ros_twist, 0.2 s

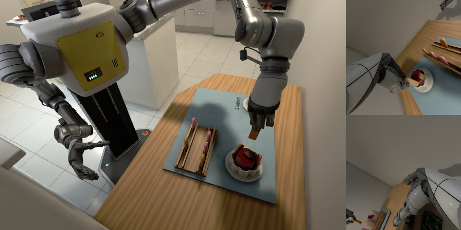R 358 -224 906, 81 59 3, 59 -81 -6, 104, tips 9 -10 133, 25 112 135, 7 113 135, -11 113 131. L 733 133 1025, 20 5 -98, -18 98 1, 0, tips 17 -40 135, 17 -62 136, 7 -47 74, -11 -45 66. Base. Camera 796 -245 1420, -52 46 -72, 73 67 -9

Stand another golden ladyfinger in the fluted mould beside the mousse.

right_twist: {linear: {x: 0.000, y: 0.000, z: 0.000}, angular: {x: 0.00, y: 0.00, z: 0.00}}
right_gripper: {position: 0.104}
right_thumb: {thumb_x: 0.000, thumb_y: 0.000, thumb_z: 0.000}
right_index: {index_x: 0.000, index_y: 0.000, index_z: 0.000}
right_middle: {middle_x: 0.000, middle_y: 0.000, middle_z: 0.000}
right_ring: {ring_x: 0.000, ring_y: 0.000, ring_z: 0.000}
left_twist: {linear: {x: 0.084, y: 0.003, z: -0.034}, angular: {x: -0.01, y: 0.02, z: -1.08}}
left_gripper: {position: 0.000}
left_thumb: {thumb_x: 0.000, thumb_y: 0.000, thumb_z: 0.000}
left_index: {index_x: 0.000, index_y: 0.000, index_z: 0.000}
left_middle: {middle_x: 0.000, middle_y: 0.000, middle_z: 0.000}
left_ring: {ring_x: 0.000, ring_y: 0.000, ring_z: 0.000}
cmd_vel: {linear: {x: 0.000, y: 0.000}, angular: {z: 0.00}}
